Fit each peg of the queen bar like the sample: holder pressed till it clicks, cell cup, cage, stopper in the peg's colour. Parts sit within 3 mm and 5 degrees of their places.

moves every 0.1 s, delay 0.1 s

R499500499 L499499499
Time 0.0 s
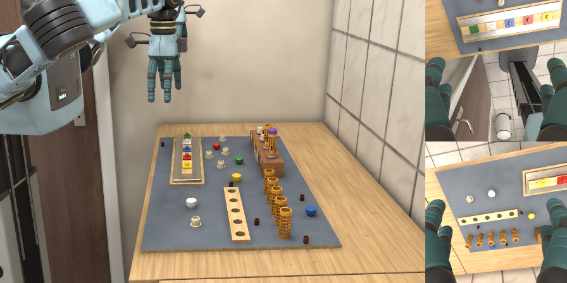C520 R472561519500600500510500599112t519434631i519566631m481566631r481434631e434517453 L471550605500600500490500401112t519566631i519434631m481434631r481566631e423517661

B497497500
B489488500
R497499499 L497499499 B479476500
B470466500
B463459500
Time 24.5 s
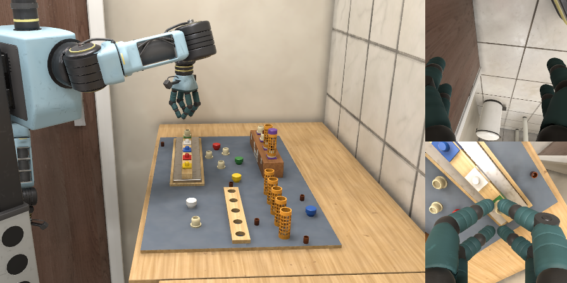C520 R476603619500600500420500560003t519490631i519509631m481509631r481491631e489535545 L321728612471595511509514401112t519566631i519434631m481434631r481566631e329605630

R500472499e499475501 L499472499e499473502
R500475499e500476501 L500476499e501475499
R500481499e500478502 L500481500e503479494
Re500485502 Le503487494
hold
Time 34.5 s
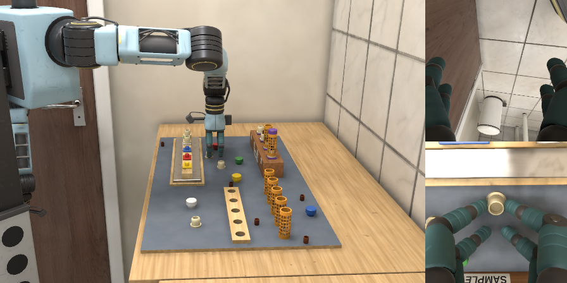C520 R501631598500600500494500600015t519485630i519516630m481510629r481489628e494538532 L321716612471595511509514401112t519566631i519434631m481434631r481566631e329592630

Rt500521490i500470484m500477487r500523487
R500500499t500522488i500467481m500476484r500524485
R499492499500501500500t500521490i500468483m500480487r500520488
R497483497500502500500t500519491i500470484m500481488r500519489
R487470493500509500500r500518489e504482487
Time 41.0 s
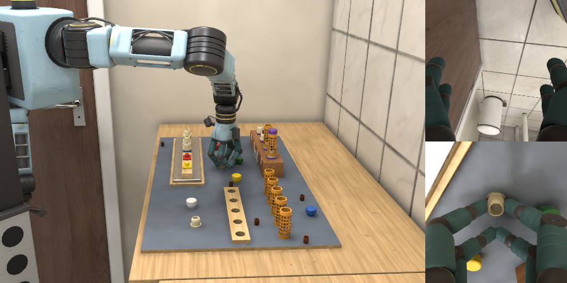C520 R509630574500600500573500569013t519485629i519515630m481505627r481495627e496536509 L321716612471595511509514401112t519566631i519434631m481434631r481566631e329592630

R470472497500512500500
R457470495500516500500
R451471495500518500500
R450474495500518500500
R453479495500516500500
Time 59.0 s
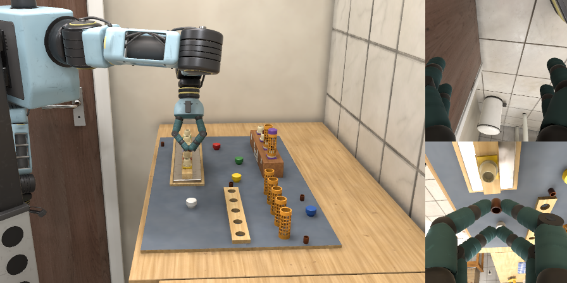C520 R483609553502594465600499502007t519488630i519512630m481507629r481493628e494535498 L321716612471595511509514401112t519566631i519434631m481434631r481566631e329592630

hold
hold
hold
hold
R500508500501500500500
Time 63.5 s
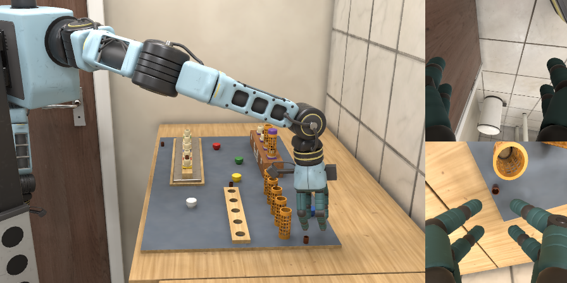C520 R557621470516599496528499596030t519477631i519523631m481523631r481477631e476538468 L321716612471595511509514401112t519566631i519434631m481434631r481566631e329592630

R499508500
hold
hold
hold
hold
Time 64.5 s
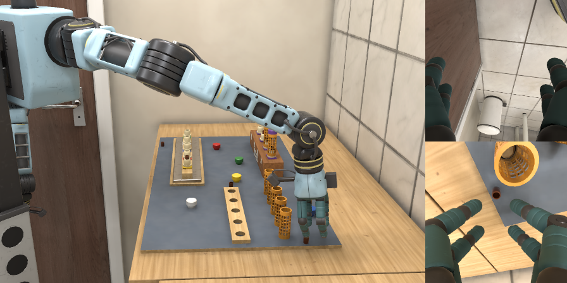C520 R557624470516599495528500596030t519477631i519523631m481523631r481477631e478538470 L321716612471595511509514401112t519566631i519434631m481434631r481566631e329592630

hold
R498509500t500505500i500495500m500494500r500505500
R498518500t500511500i500489500m500489500r500511500
R498519500t500508500i500492500m500492500r500508500
R499512500500500499500t500503500i500495499m500494499r500505499
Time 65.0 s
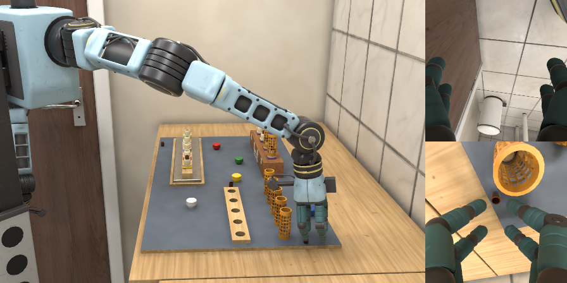C520 R557628471516599495528500596017t519484631i519517631m481516631r481483631e479538471 L321716612471595511509514401112t519566631i519434631m481434631r481566631e329592630

Rt500503500i500497500m500497500r500503500
Rt500502499i500497499m500497499r500503499
Rt500505499i500493498m500493498r500507498
Rt500501500i500500501m500499500r500501500
Rt500503499i500496499m500496499r500503499
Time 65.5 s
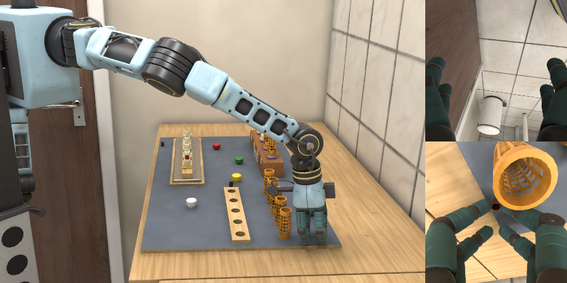C520 R557630471517598495528500596009t519487630i519513630m481511630r481488630e481538473 L321716612471595511509514401112t519566631i519434631m481434631r481566631e329592630

R499498500t500504499i500494498m500496499r500504499
R498489500i500493497m500495498
R498479500t500504499r500504499
R498468500t500505499i500493498m500497499
R498462501t500505498e487494486
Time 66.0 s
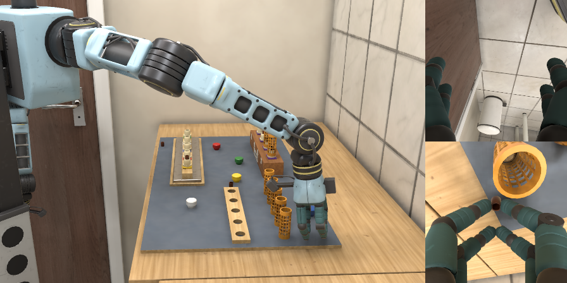C520 R557626471517598495528500596007t519488631i519512630m481507629r481493629e479538471 L321716612471595511509514401112t519566631i519434631m481434631r481566631e329592630

R494458507 Le500500501
R489457515e483494483
R479466530
R469477543
R463490553
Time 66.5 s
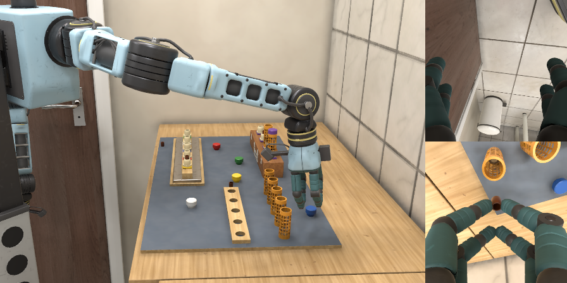C520 R553610477517598495528499596007t519489630i519513631m481506629r481493629e472536464 L321716612471595511509514401112t519566631i519434631m481434631r481566631e329592630

R460497556
R460501557
R459502558
R459502558e501501501
R459502558e506503504
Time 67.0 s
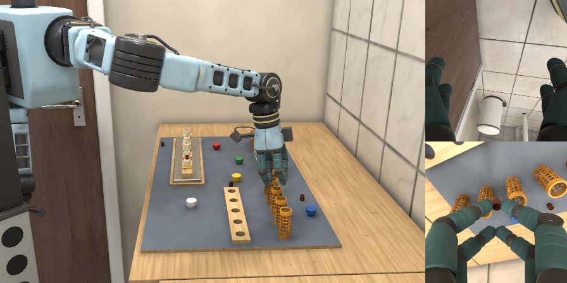C520 R536609500518598495528500596007t519489630i519513631m481506629r481493629e467534460 L321716612471595511509514401112t519566631i519434631m481434631r481566631e330592630

R459502558
R459501558
R459502558t500503499i500492497
R459502558
R459502557
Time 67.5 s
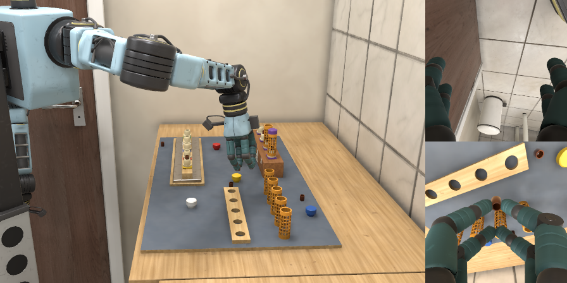C520 R519610525518598495528500596007t519489630i519512631m481506629r481493629e471535463 L321716612471595511509514401112t519566631i519434631m481434631r481566631e329592630

R459501557
R459501557
R460502557
R460502557e533503547
R460502556
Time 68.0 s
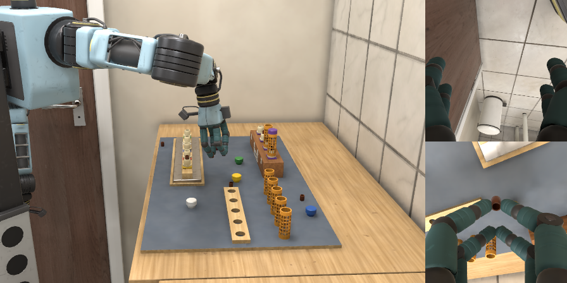C520 R502610549517598495528500596007t519489631i519512631m481506629r481493629e484536476 L321716612471595511509514401112t519566631i519434631m481434631r481566631e329592630

R461500555
R463500551
R469500542
R477500531
R486500517
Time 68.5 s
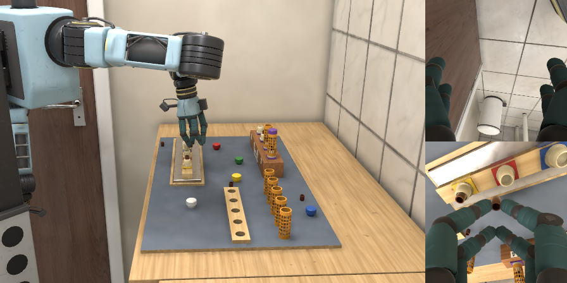C520 R487611571517598495528500596007t519489631i519512631m481506629r481493629e494538500 L321716612471595511509514401112t519566631i519434631m481434631r481566631e329592630

hold
hold
hold
hold
hold
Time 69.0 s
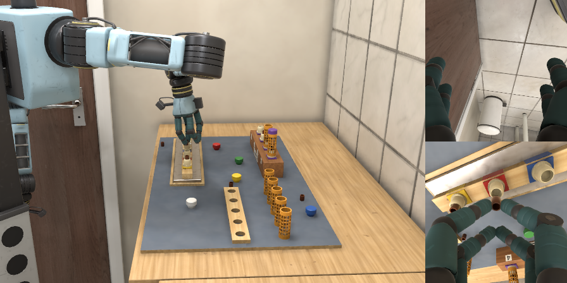C520 R484611574517598495528500596007t519489631i519512631m481506629r481493629e495539505 L321716612471595511509514401112t519566631i519434631m481434631r481566631e329592630

hold
R500500499
hold
hold
R501507499
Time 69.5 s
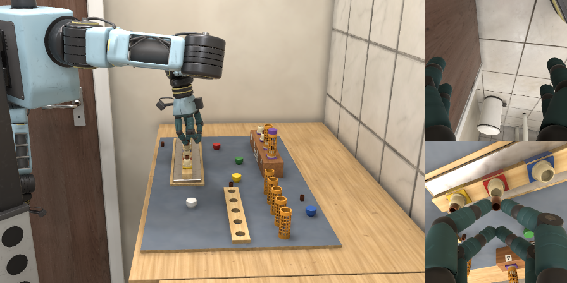C520 R484611574517598495528500596007t519489631i519512631m481506629r481493629e495539505 L321716612471595511509514401112t519566631i519434631m481434631r481566631e329592630

R501513499
R501515499501500500500
R500511499
R499508499
R499506499
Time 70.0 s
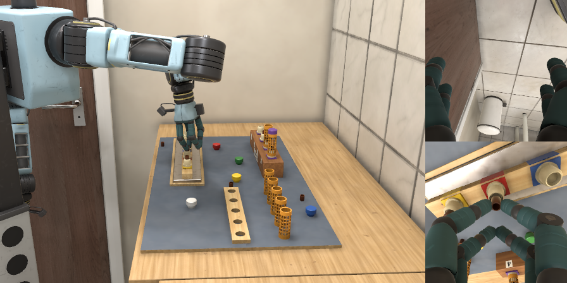C520 R485616574517598496528499596007t519489631i519512631m481506629r481493629e495540505 L321716612471595511509514401112t519566631i519434631m481434631r481566631e329592630

hold
hold
hold
R499499499t500503499i500494498m500498499
Rt500501500i500498500m500499500r500501500
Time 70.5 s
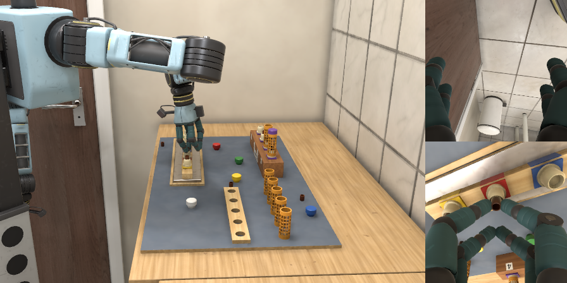C520 R485617574517598496528499596007t519489631i519512631m481506629r481493629e495541505 L321716612471595511509514401112t519566631i519434631m481434631r481566631e329592630

Rt500499500i500501500m500501500r500499500
Rt500497500i500503500m500503500r500497500
Rt500495500i500505500m500505500r500495500
R500498499t500489500i500511500m500513501r500488501
R500491499t500491500i500508500m500513501r500488501e500495500
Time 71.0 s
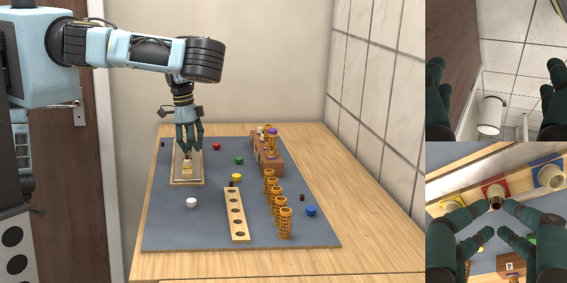C520 R485617574517598496528499596016t519484631i519516631m481510629r481489629e495541505 L321716612471595511509514401112t519566631i519434631m481434631r481566631e329592630

R502483496500502499500m500511501r500490501e500491495
R510480486499511498500i500502500m500506501
R520482473498521497500r500497501
R529490462497530496500
R534498457497534495500
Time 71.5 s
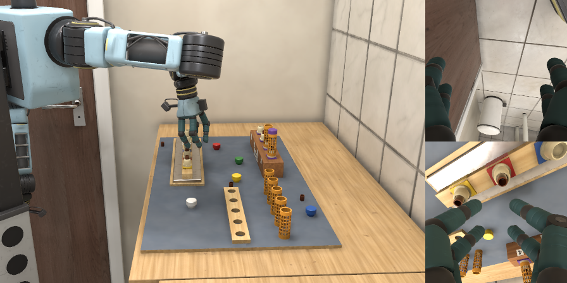C520 R489611568518598492542499591030t519476631i519523631m481523631r481477631e494538501 L321716612471595511509514401112t519566631i519434631m481434631r481566631e329592630

R535505456496535495500m500501500
R535508456495536496500
R535510457495536496500
R534512458495535497500
R531517461495534497500
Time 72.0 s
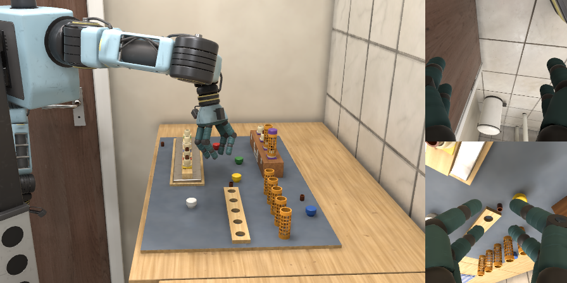C520 R503613551517596478579500561031t519476631i519523631m481523631r481476631e491538490 L321716612471595511509514401112t519566631i519434631m481434631r481566631e329592630

R526523466495531498500
R518524477496523498500
R509522487497513499500
R503514495
hold
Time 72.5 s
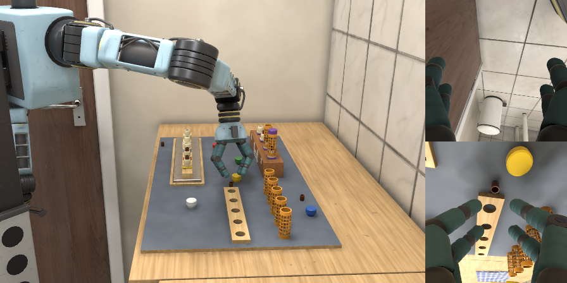C520 R514623538507594467597501524031t519476631i519523631m481523631r481476631e490540489 L321716612471595511509514401112t519566631i519434631m481434631r481566631e329592630

hold
hold
hold
hold
R498509501t500511500i500489500m500489500r500512500e502499504
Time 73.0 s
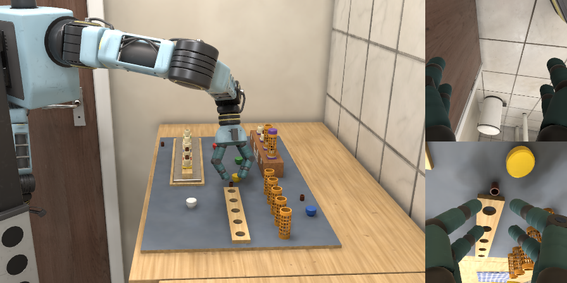C520 R514623538508594466597500524031t519476631i519523631m481523631r481476631e490540489 L321716612471595511509514401112t519566631i519434631m481434631r481566631e329592630

R497518502501500499500
R497519502t500501500i500497500m500498500r500503500
R497512501t500504499i500492498m500492498r500508498
Rt500502499i500498499m500498499r500503499
Rt500506499i500493498m500493498r500508498
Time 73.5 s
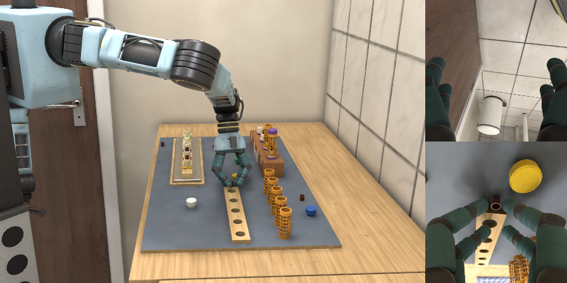C520 R514629539508594467597500524015t519484631i519515631m481515631r481485631e491541492 L321716612471595511509514401112t519566631i519434631m481434631r481566631e329592630

Rt500505499i500493498m500494498r500507498
hold
Rt500504499i500493498m500496499
R499498500t500505499r500503499
R498490501
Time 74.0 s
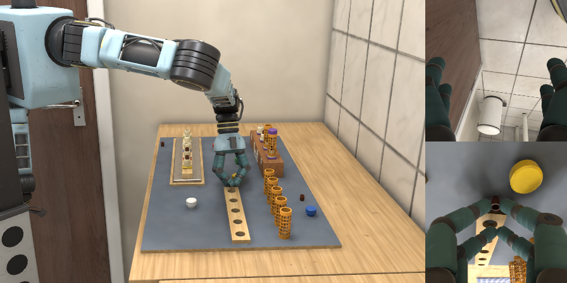C520 R514629539508594467597499524008t519487631i519511630m481508629r481494629e491541491 L321716612471595511509514401112t519566631i519434631m481434631r481566631e329592630

R496480505i500493497
R487471518
R477468532
R468472545
R465477552e512499539
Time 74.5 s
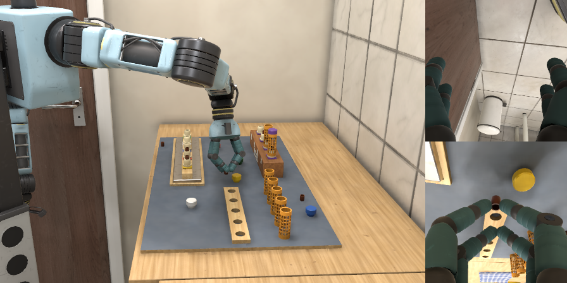C520 R509620545509594468597499524007t519488631i519511630m481508629r481494629e492540492 L321716612471595511509514401112t519566631i519434631m481434631r481566631e329592630

R463482555e512499548
R462484555e510498551
R462484555
R462484555
R462485554
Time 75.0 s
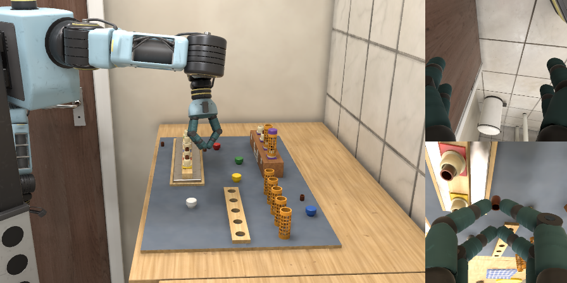C520 R493612569509594467597499524007t519488631i519511630m481508629r481494629e496539512 L321716612471595511509514401112t519566631i519434631m481434631r481566631e329592630

R464489551
R471496540
R480504528
R490506513
R496505504
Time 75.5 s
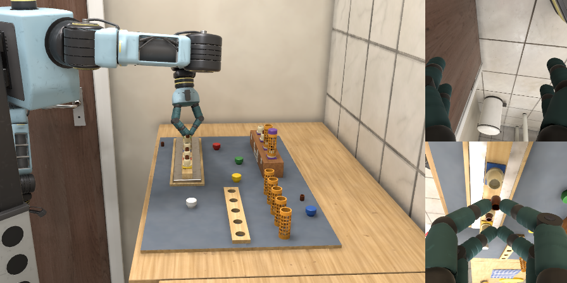C520 R480610588509594467597499524007t519488631i519511630m481508629r481494629e494541532 L321716612471595511509514401112t519566631i519434631m481434631r481566631e329592631

hold
hold
hold
R500505499500500501500
R501510499
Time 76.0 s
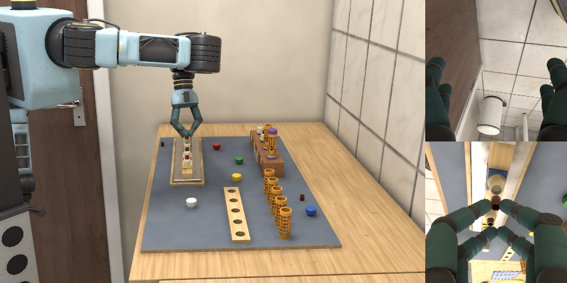C520 R480611588509594467597499524007t519488631i519511630m481508629r481494629e494542534 L321716612471595511509514401112t519566631i519434631m481434631r481566631e329592630

R501513499500500502500
R501511499
R500508499
R499506499
R499503499
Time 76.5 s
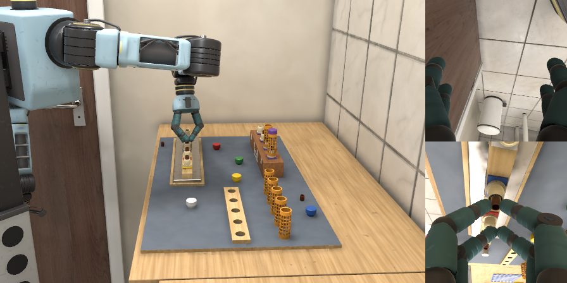C520 R480615588507594467597501524007t519488631i519511630m481508629r481494629e493544534 L321716612471595511509514401112t519566631i519434631m481434631r481566631e329592631

hold
hold
Rt500504498i500495498r500502499
R500499499t500501500i500498500m500499500r500501500
Rt500499500i500501500m500501500r500499500
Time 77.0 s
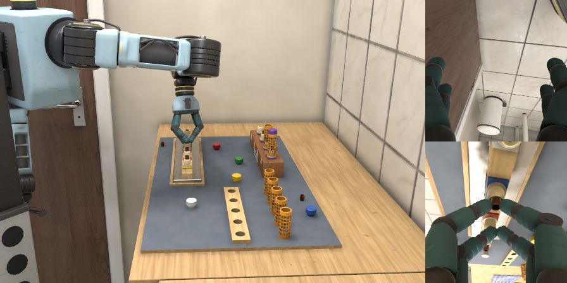C520 R480616588507594467597501524007t519488631i519512630m481508629r481494629e493544534 L321716612471595511509514401112t519566631i519434631m481434631r481566631e329592630

Rt500496500i500503500m500503500r500497500
Rt500495500i500505500m500505500r500495500
R500498499t500490500i500511500m500512501r500486501
R501489497i500509500m500511502r500486502
R505480494501500500500t500495500m500509501e503489492
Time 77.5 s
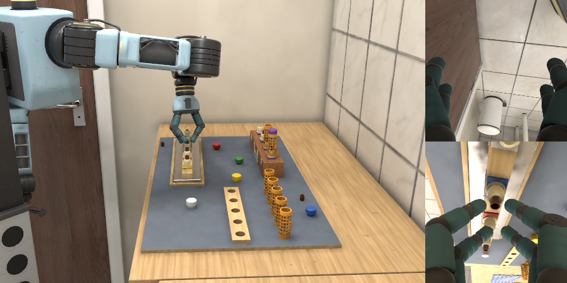C520 R480616588507594467597501524024t519479631i519519631m481516630r481485630e493544534 L321716612471595511509514401112t519566631i519434631m481434631r481566631e329592630

R518476482503500500500m500505501r500494501e507483474
R532478469504500500500
R544487458505500501500
R549494454506500501500m500501500
R551500452506500501500m500501500
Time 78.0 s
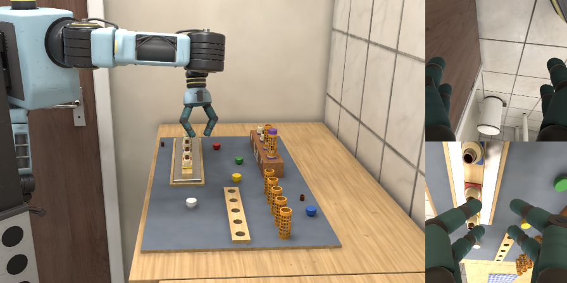C520 R492608578506596472597501524030t519477631i519523631m481522631r481477631e496539521 L321716612471595511509514401112t519566631i519434631m481434631r481566631e329592630

R552502452506500501500
R552502452505500501500
R551502452505500501500e489496456
R551502452506500500500e489495463
R551502452506500500500
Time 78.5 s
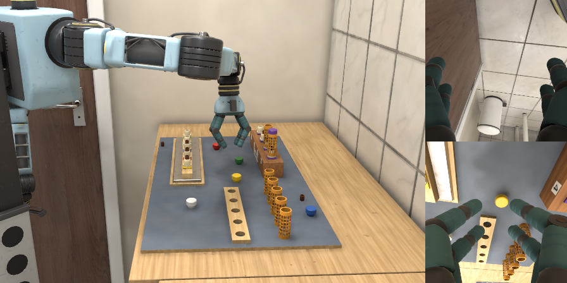C520 R515609558503598481597501524031t519477631i519523631m481523631r481477631e494538498 L321716612471595511509514401112t519566631i519434631m481434631r481566631e329592630

R551502452506500500500
R551502452506500501500
R551502453506500501500
R551502453506500500500
R550505454506500500500
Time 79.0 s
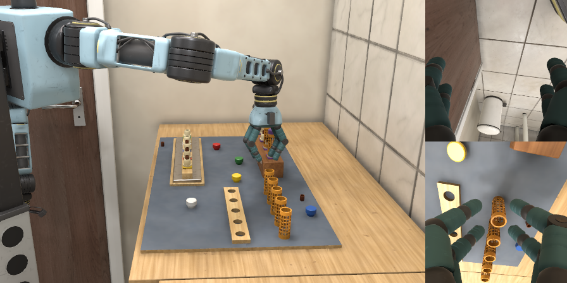C520 R538610538501600491597501524031t519477631i519523631m481523631r481477631e489537486 L321716612471595511509514401112t519566631i519434631m481434631r481566631e329592630

R549511454505500500500
R545522458505500501500
R539531464505500500500
R526534476
R514530487502500499500
